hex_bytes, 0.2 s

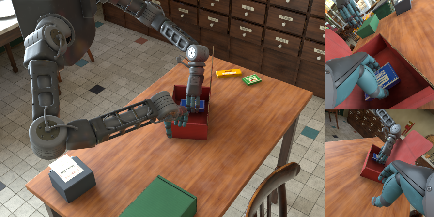R -4 960 1015, 1 100 0, 39 0 92, 52, tips 15 14 124, 21 81 125, 4 80 125, -13 81 121. L 76 1071 1280, 0 100 1, 15 -1 99, 55, tips 16 -11 124, 21 -82 125, 4 -82 126, -12 -81 122. Base. Camera 1914, -3 65 76, 100 5 0

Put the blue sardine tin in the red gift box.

8008008008008008007618008008008008008008008008008008008007EB7F88DE80080080094D800800800800800800800800800800800800800800800
